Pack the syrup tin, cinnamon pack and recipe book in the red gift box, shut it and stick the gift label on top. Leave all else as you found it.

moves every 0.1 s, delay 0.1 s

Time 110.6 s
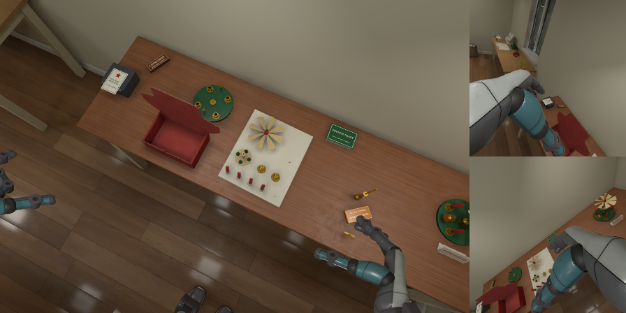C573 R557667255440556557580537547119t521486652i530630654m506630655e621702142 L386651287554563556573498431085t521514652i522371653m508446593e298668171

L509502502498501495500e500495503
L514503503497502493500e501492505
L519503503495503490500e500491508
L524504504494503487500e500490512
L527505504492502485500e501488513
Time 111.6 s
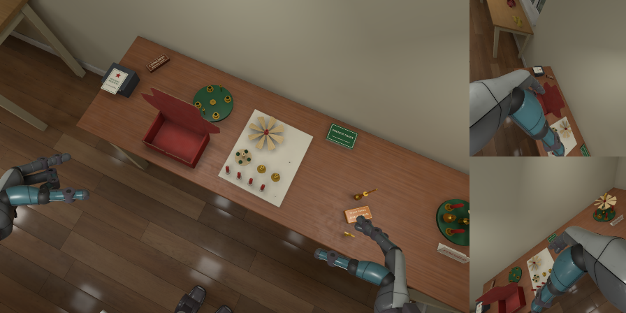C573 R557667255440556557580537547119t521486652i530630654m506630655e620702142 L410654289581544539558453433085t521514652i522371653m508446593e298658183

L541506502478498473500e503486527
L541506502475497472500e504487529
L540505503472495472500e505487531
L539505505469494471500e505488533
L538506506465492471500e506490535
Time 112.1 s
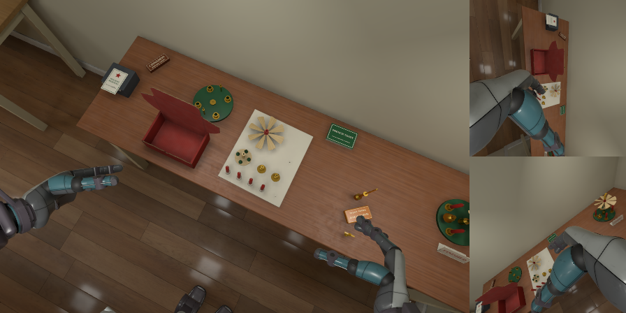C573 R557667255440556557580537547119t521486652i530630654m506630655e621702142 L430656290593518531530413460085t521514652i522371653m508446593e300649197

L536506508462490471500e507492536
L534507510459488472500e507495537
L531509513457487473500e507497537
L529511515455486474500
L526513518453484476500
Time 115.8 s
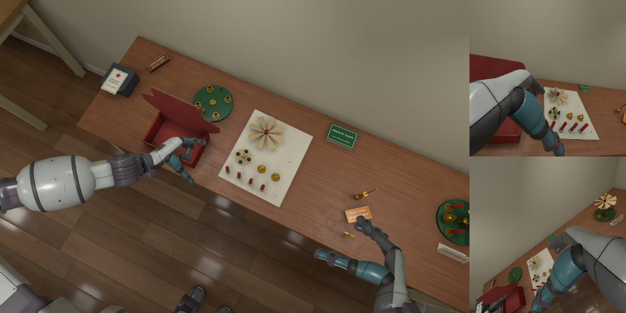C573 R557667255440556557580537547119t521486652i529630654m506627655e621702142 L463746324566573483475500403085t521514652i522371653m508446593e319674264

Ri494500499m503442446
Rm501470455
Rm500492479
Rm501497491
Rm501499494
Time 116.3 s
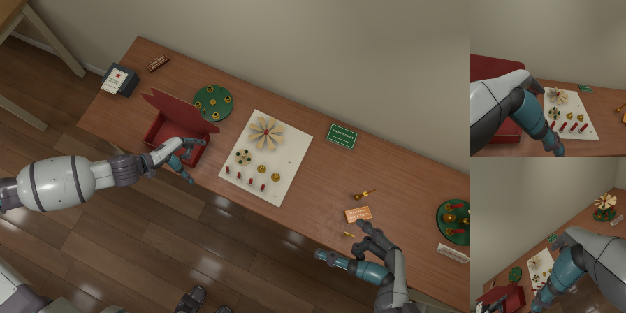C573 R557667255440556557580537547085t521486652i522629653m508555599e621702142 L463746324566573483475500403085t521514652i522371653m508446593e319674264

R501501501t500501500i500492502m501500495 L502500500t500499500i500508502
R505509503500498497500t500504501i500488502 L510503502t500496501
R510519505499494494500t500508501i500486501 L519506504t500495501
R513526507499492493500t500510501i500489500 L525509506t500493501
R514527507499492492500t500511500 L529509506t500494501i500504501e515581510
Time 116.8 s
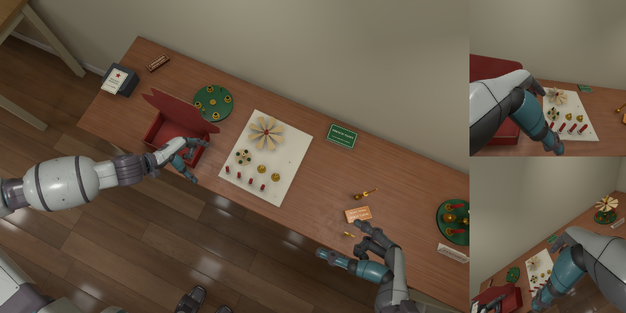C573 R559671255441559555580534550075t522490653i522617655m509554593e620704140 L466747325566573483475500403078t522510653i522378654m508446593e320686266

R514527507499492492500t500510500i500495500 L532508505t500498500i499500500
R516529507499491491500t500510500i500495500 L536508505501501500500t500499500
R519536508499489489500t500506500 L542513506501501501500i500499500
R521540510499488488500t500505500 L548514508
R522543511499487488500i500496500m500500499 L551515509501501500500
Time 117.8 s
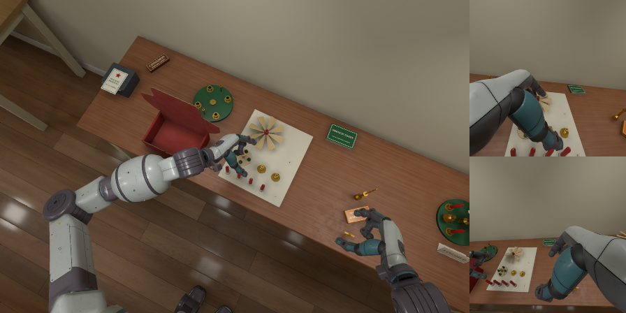C573 R579710264452583527561509579051t522509653i521607654m508554593e618718130 L511761332565574480472499404072t522505653i521379655m508446593e362749281

R521544511499487487500e498508497 L551516509501501500500
R520544511499486486500 L550516509
R520543510499486486500 L550516509501500500500
R520544510499487487500 L550516509
R521544510499487487500 L550516509501500500500
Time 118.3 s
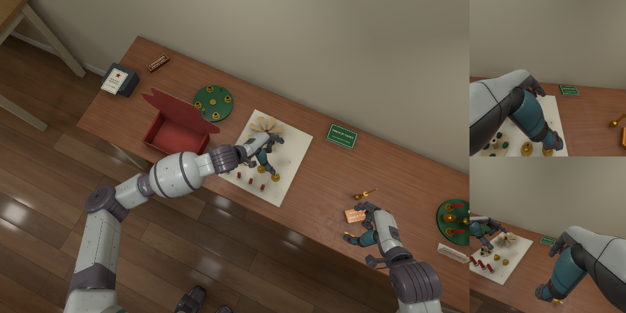C573 R590734269468594514539499592051t522509653i521607654m509554593e617723130 L538769336564574479469499405072t522505653i521379655m508446593e389759286

R521544509500487487500 L548516509
R520544509499487487500 L546515509501500500500e545503502
R519544510499487487500 L540514507e539500501
R519544510499487486500 L530509507
R520545509499487486500 L518507505
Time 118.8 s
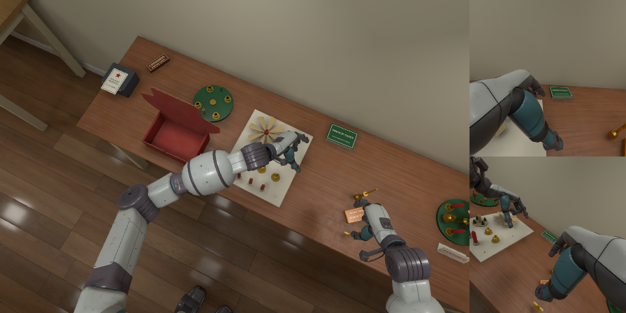C573 R602758274488599507515495599051t522509653i521607654m509554593e615728133 L563777340563575478468500405072t522505653i521379655m508446593e414761287

R519545509499486487500 L506504503500499500500
R518543509499487487500e497508509
R519542508499487487500e497507509
R517538508499488488500e496507508
R513531506500491491500
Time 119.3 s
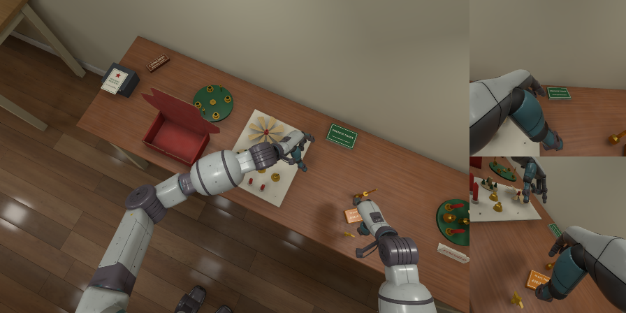C573 R612779278509600504491497600051t522509653i521607654m509554593e613733138 L568779341563575479468500405072t522505653i521379655m508446593e419762287

R509520504500494494500
R503510501
L500500500
hold
R500500500500500499500
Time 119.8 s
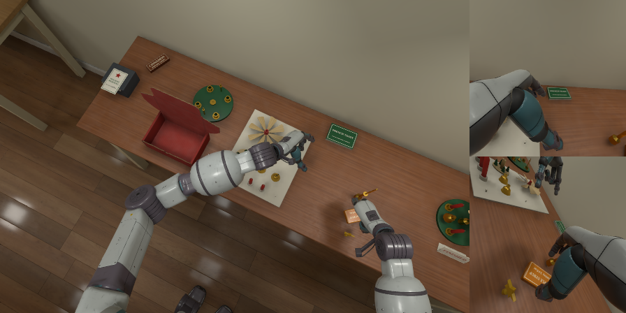C573 R618790280519598505479500598051t522509653i521607654m509554593e611736140 L568779341563575479469500405072t522505653i521379655m508446593e419761287

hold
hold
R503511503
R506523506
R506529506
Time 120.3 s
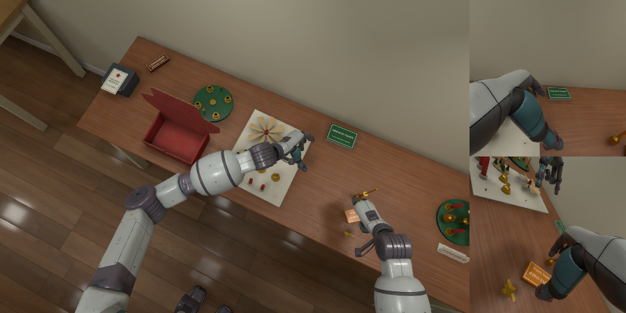C573 R619791280520598505479500598051t522509653i521607654m509554593e611736140 L568779341563575479469500405072t522505653i521379655m508446593e419761287

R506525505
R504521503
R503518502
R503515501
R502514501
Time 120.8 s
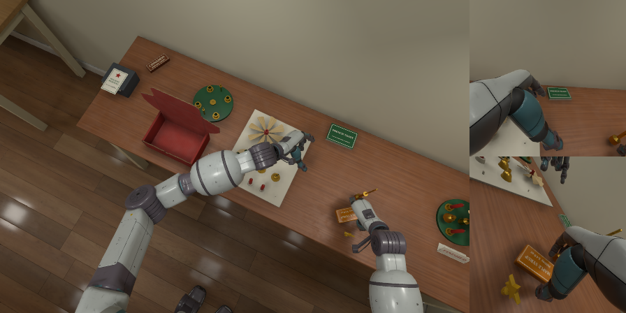C573 R621804283520598504479500598051t522509653i521607654m509554593e608741144 L568779341563575479469500405072t522505653i521379655m508446593e419761287

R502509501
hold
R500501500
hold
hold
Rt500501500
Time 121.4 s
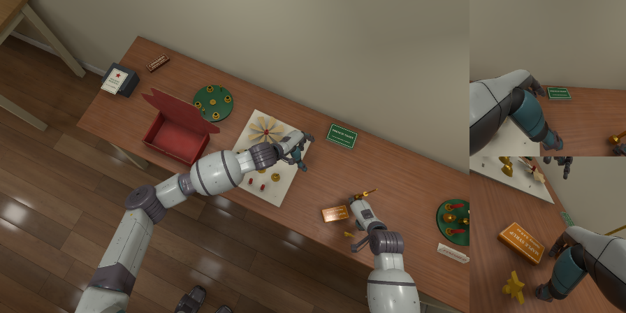C573 R622808283520598505479500598051t521509653i521607654m509554593e608743144 L568779341563575479469500405072t522505653i521379655m508446593e419761287

R498496499
R495487499
R493477499
R492471498e507488495
R492473498e507487496
R493478498
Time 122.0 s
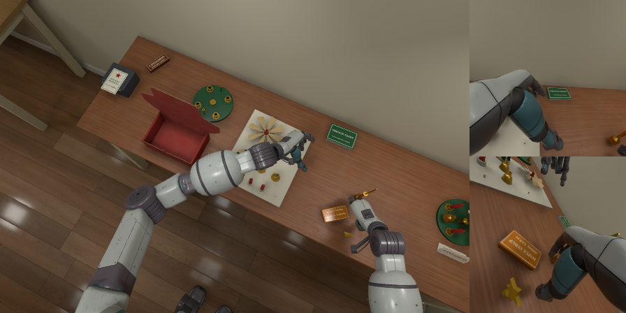C573 R619800282520598505479500598051t521509653i521607654m509554593e609740143 L568779341563575479469500405072t522505653i521379655m508446593e419762287

R495486499
hold
R500499500
hold
hold
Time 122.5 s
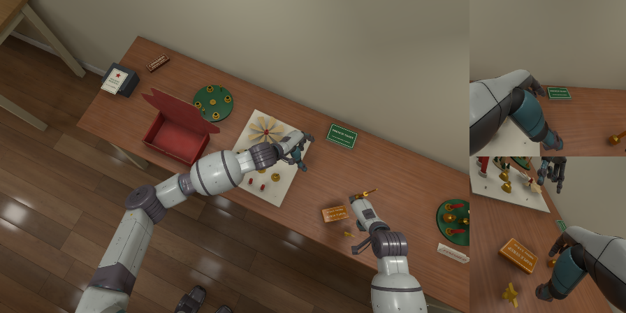C573 R617794282520598505479500598051t521509653i521607654m509554593e611737142 L568779341563575479469500405072t522505653i521379655m508446593e419762287

R489499501
R476499502
R464500503
R459501503500501500500
R463507502
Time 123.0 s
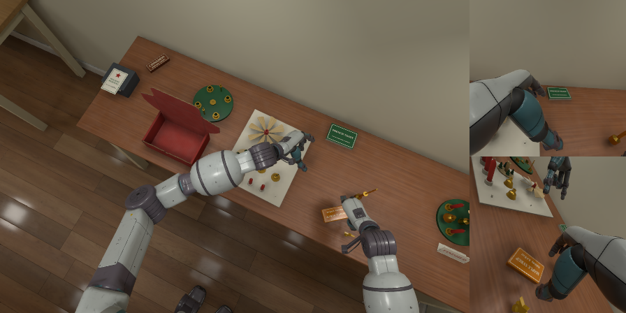C573 R606793283520598505479500598051t521509653i521607654m509554593e610739142 L568779341563575479469500405072t522505653i521379655m508446593e419762287

R474514501500501500500
R488519500
R496520501
R501519500
R502516500
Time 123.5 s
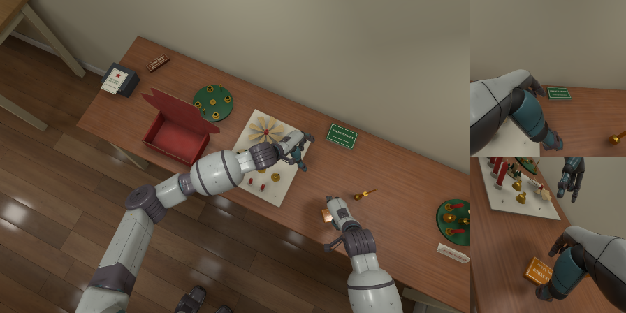C573 R597801283520598504480500598051t521509653i521607654m509554593e607744144 L568779341563575479469500405072t522505653i521379655m508446593e419762287

R503514500
R501514501
R501509500
hold
hold
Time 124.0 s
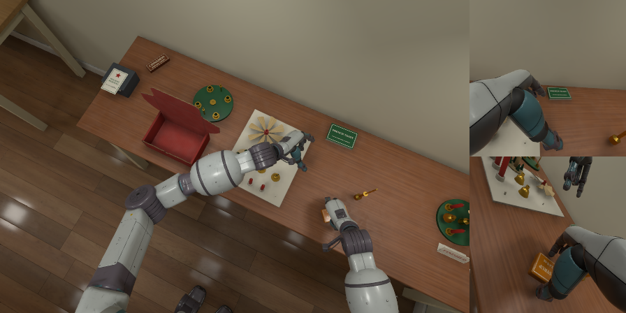C573 R598808283520598504480500598051t521509653i521607654m509554593e605747144 L568779341563575479469500405072t522505653i521379655m508446593e419762287

R500500500
Rt500502500i500497500
Rt500506500i500494500 L500500500
Rt500509500i500491500
Rt500511500i501490500
Rt500511500i501489500
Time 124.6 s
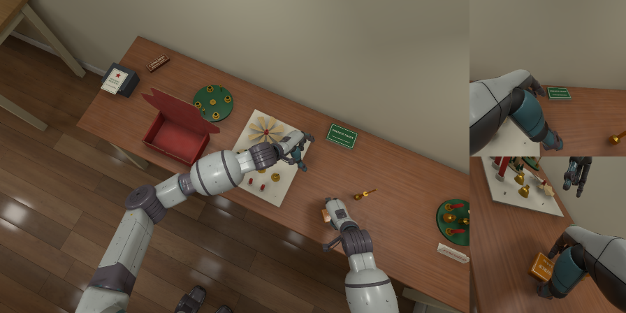C573 R598808283520598505480500598040t521516653i521599654m509554593e605747144 L568779341563575479469500405072t522505653i521379655m508446593e419762287

Rt500498500i500495500
Rt500498500i500501500
Rt500509499i501491499m500500498
Rt502523496i503479496m500499496
Rt502530494i504471494
R500498500m500500496
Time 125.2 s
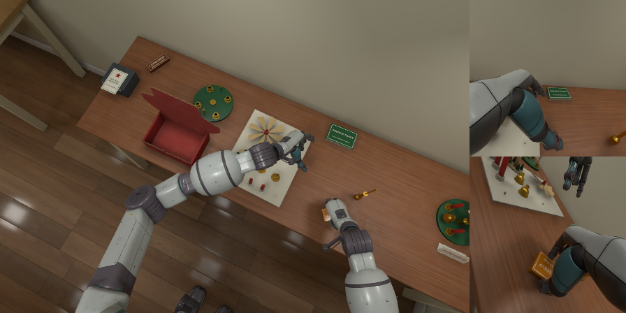C573 R598808283520598505480500598031t521522653i522592654m509554590e605747144 L568779341563575479469500405072t522505653i521379655m508446593e419762287

R500489500t502529494i504472493m500500496
R500478500t502528495i504474494m500500496e506489500
R500467500t502526495i504476494m500500496e509484501
R498461498t502523495i503478495m500500496
R491461487t502521496i503480496m500500496
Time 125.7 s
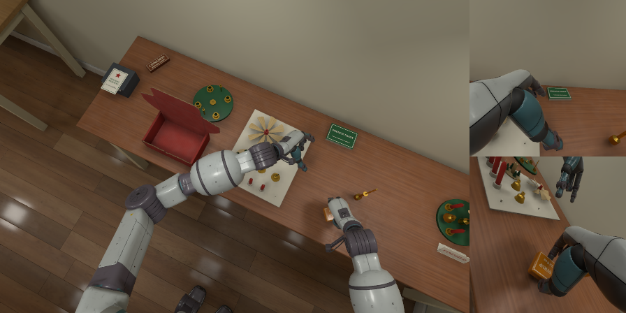C573 R598798283520598505480499598031t521522653i522591655m509554584e608743143 L568779341563575479469500405072t522505653i521379655m508446593e419762287

R483465475t501520496i502481496m500500497
R476474463t501519497i502482497m500501497
R471481457
R471485456t501518497i502483497m500502498
R473487459
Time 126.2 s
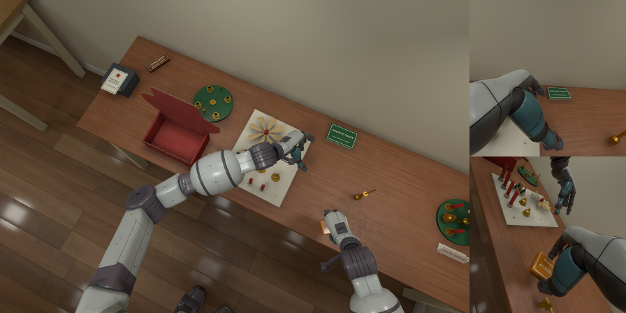C573 R588784269521598505480499598031t522521653i522592655m509555579e611737132 L568779341563575479469500405072t522505653i521379655m508446593e419762287

R478489468t501517498i502483497e503488475
R483493477e503490483
R491496488i502484497
hold
Rt501516497
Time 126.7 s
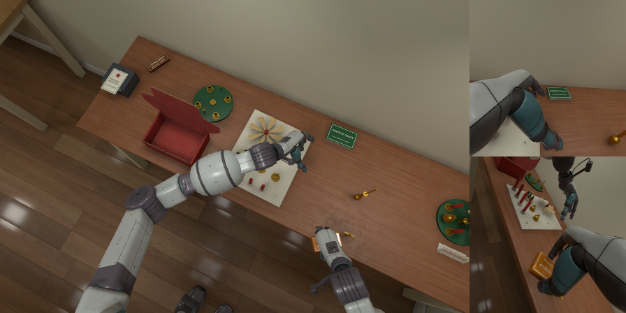C573 R578779254520598505480499598032t522521653i522592655m509556578e612732120 L568779341563575479469500405072t522505653i521379655m508446593e419762287

hold
B501500500
B508503496
Rt501517497i502483497 B521509490
B536515484
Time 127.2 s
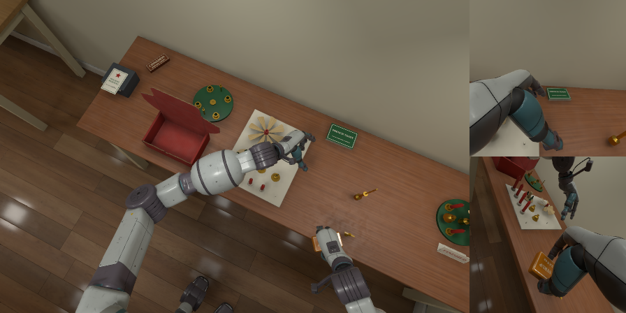C573 R579778255520598505481499598032t522521653i522592655m509556578e613732121 L569778341563575479468500405072t522505653i521379655m508446593e420762288

B548519480
B553521478
B551521478
B542517481
B529512486
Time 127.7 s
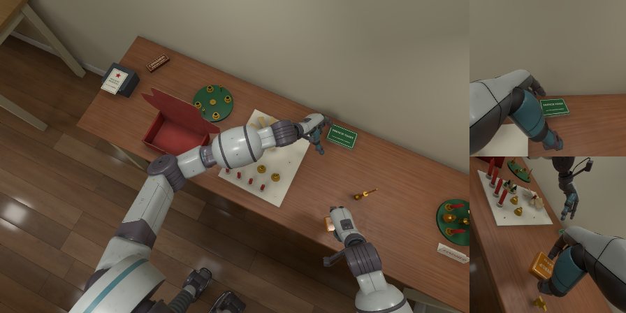C573 R593780273520598502488500599032t522521653i522592655m509556578e616732134 L590780360561575474461499408072t522505653i521379655m508446593e435762314

B514506493
hold
hold
hold
hold
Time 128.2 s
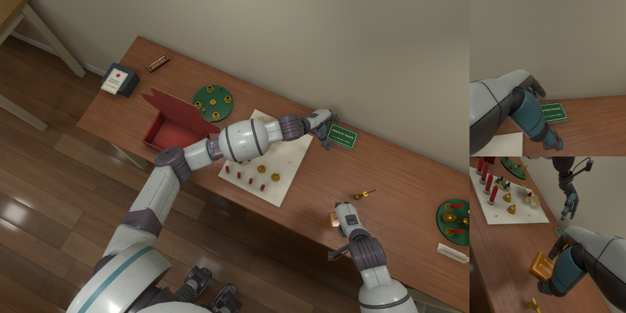C573 R596779275520598502490500599032t522521653i522592655m509556578e617732138 L594778362561575473459500409072t522505653i521379655m508446593e441762323

hold
hold
hold
hold
hold
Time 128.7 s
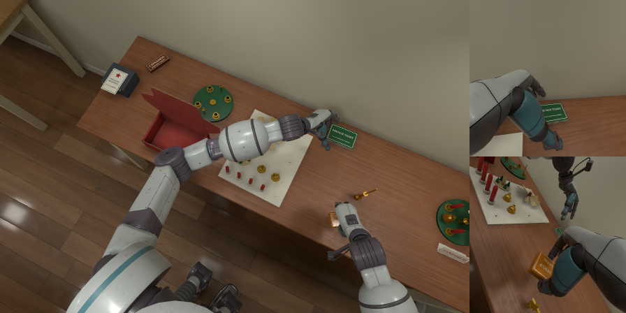C573 R596779275520598502490500599032t522521653i522592655m509556578e617732138 L594779362561575473459500409072t522505653i521379655m508446593e441762323

hold
R500489500 L507506508
R500478500 L514513517
R500474500 L519517524
R500479500 L521519526
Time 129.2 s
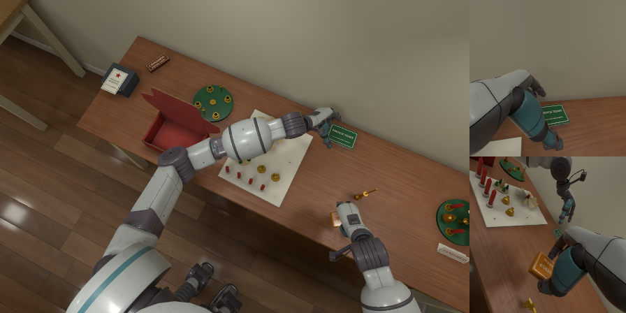C573 R596773275521598503490500600032t522521653i522592655m509556578e617731138 L598782367561575473459500409072t522505653i521379655m508446593e444761323

R500487500 L519517523
L514513517
L507507509
hold
hold
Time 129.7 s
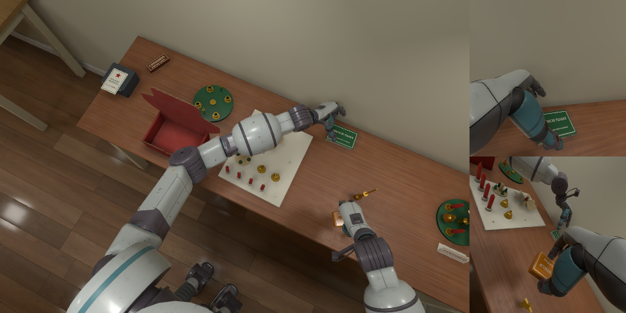C573 R596769275520598502490500599032t522521653i522592655m509556578e618729139 L605789375560575472459499409072t522505653i521379655m508446593e455759322

hold
L504510500
L510521499e509503495
L513529497e513504493
L514528497e514504491
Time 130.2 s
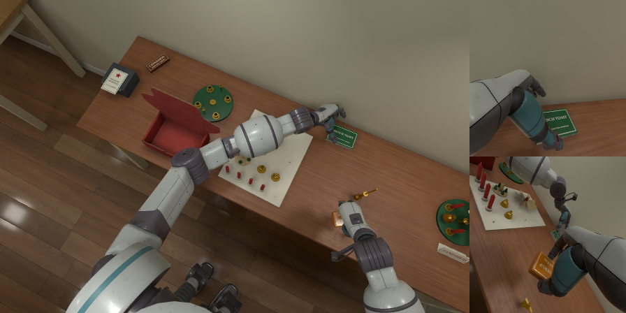C573 R596769275520598502490500600032t522521653i522592655m509556578e618729139 L607795375560575473459500409072t522505653i521379655m508446593e457759321

L511523497
L508518497
L506515498
L505514498
L505514497
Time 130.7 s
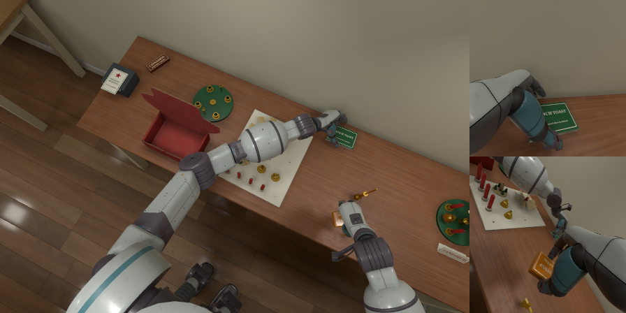C573 R596769275520598502490500600032t522521653i522592655m509556578e618729139 L612805374561575473459500409072t522505653i521379655m508446593e463761317

L505513497
L504508499
L501503500
hold
hold
